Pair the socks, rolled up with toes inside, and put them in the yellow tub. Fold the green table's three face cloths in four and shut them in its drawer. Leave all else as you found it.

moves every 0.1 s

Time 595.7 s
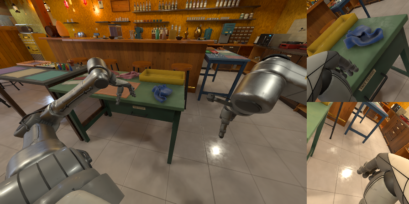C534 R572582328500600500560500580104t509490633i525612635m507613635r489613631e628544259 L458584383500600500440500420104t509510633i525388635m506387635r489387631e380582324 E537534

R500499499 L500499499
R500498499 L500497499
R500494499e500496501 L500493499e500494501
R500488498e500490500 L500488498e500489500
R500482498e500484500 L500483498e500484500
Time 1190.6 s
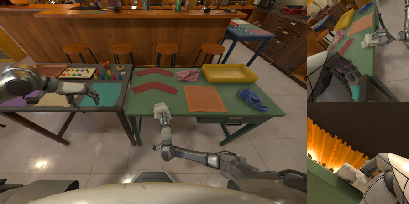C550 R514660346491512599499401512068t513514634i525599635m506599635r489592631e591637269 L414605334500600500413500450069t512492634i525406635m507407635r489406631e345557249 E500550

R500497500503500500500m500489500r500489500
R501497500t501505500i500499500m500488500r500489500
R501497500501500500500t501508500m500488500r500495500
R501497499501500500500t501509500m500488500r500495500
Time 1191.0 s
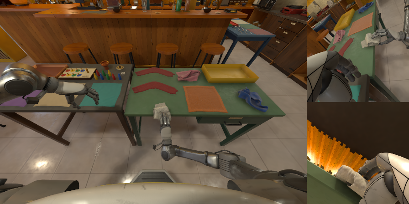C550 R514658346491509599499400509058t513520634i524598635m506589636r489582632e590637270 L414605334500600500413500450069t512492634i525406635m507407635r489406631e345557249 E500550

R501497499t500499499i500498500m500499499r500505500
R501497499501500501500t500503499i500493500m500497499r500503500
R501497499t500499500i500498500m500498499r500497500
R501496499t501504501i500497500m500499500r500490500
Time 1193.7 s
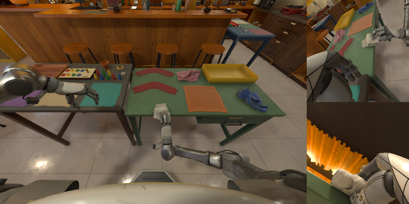C550 R514654346491511599499401511015t518544633i526571637m506580634r488569631e593636269 L414605333500600500413500450069t512492634i525406635m507407635r489406631e345557249 E500550

Rt501515494
Rt501515494
Rt501515495
R501498499t501515495
R501494499497500500500t501515494
R501488499494501499500t501515494m500499500e509496500
R501482499492501499500t501515494
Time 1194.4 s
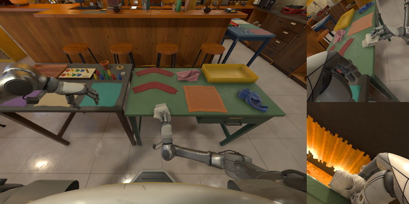C550 R514651346492517598499401517015t517544634i526571637m506579634r488569631e595636269 L414605333500600500413500450069t512492634i525406635m507407635r489406631e345557249 E500550

R501477499489501499500t501515494
R502472499487502499500t501515494
R502468499485502499500t501515494
R504467500485501499500t501516494
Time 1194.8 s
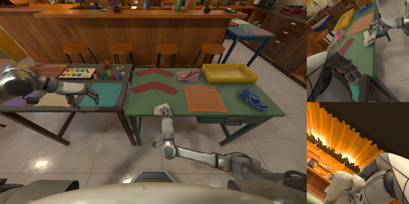C550 R515640346495537593497407537015t517543634i526570637m506579634r488569631e601634266 L414605333500600500413500450069t512492634i525406635m507407635r489406631e345557249 E500550

R507467504485500499500t501516494e511494500
R512465509486500500500t501516494e512491506
R516464514486500500500t501516494e511490510
R520466517486501499500t501516494e512488514
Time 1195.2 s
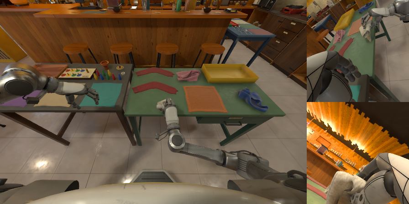C550 R520627350495556583496417556015t517543634i526570637m506579634r488568631e606631267 L414605333500600500413500450069t512492634i525406635m507407635r489406631e345557249 E500550

R522467520485501499500t501516494e512484519
R524469522485501499500t502516494e514480523
R525473521486500499500t502516494e515478524
R525478521486500499500t502516494e516477523
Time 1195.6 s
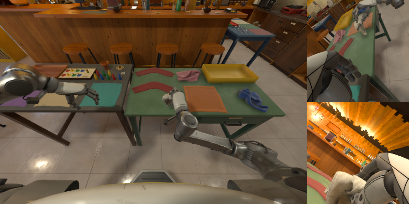C551 R529616359496572569495431572015t517543634i526569637m506579634r488568631e612623276 L414605333500600500413500450069t512492634i525406635m507407635r489406631e345557249 E500550

R525481520488501500500t502516494e516475521
R525483519490501500500t502516494
R525486518491501499500t502516494
R526487518492500499500t502516494
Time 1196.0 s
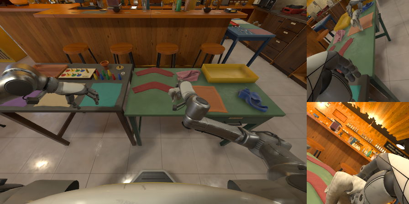C551 R539611366497582557495443582015t517543634i526569637m506579634r488568631e619613283 L414605333500600500413500450069t512492634i525406635m507407635r489406631e345557249 E500550

R527488518492500500500t502517494
R529487519493500500500t502517494
R529488520493501500500t502517494e519470507
R530489520492501499500t502517494
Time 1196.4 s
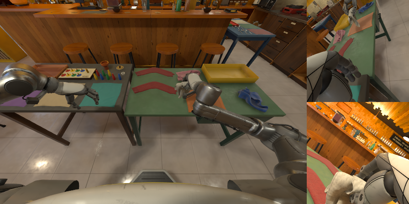C551 R550607374497588548495452588015t517543634i526569637m506579634r488568631e627601285 L414605333500600500413500450069t512492634i525406635m507407635r489406631e345557249 E500550

R531489520492500499500t502517493i497484495
R531490521492500499500t502517493
R532491521492500500500t502517493
R533492521492501500500t502517494
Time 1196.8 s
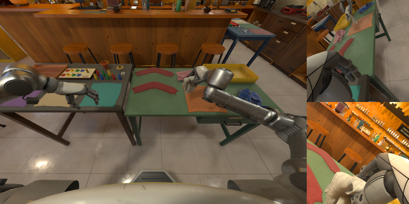C551 R563603383498593537494463593015t517542634i525568636m506579634r488568631e633589287 L414605333500600500413500450069t512492634i525406635m507407635r489406631e345557249 E500550

R534493521493501500500t502518494
R534494521493500499500t502518494
R534495521493500499500t502518493e507473505
R530495519493500500500t502518493m500499500e505478505
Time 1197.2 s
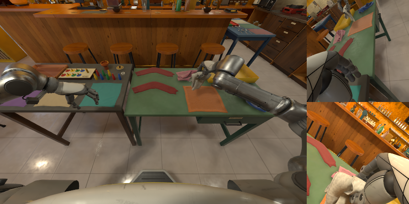C551 R577602392499596526494474596015t517542635i525568636m506579634r488568631e637578288 L414605333500600500413500450069t512492634i525406635m507407635r489406631e344557248 E500550

R525496515495500500500t502518493e502485505
R519498511496500499500t502518493
R514499507498501499500t502518493
Rt502518493
